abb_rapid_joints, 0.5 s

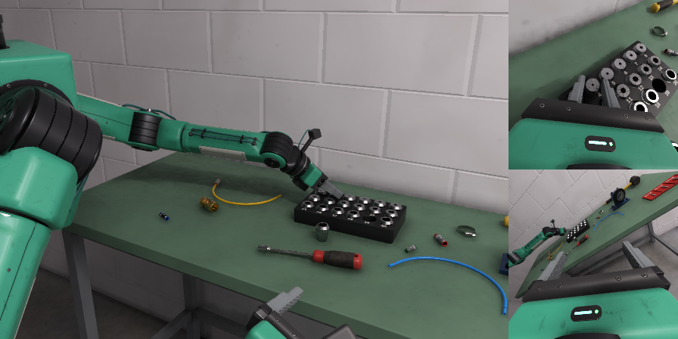R joints -39 24 78 113 -61 78 -35, 252 -616 1044, 91 36 -20, 26 -88 -41, 110. L joints 65 5 -77 66 26 -50 -130, 795 -106 902, 72 -29 -62, -39 -92 -2, 32. Torso joints 656. Camera -70 -900 1395, 56 75 -35, 80 -60 -1
T_ROB_R: MoveAbsJ [-38.9,23.6,78.5,113.1,-60.6,77.9,-35.0], vmax, fine, tool0;
T_ROB_R: g_MoveTo 110.0;
T_ROB_L: MoveAbsJ [65.0,4.7,-77.4,65.8,25.7,-49.9,-130.1], vmax, fine, tool0;
T_ROB_L: g_MoveTo 32.2;
Set_torso [655.9];

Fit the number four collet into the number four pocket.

T_ROB_L: MoveAbsJ [64.9,4.7,-77.3,65.6,26.1,-49.7,-130.3], vmax, fine, tool0;
T_ROB_L: g_MoveTo 44.2;
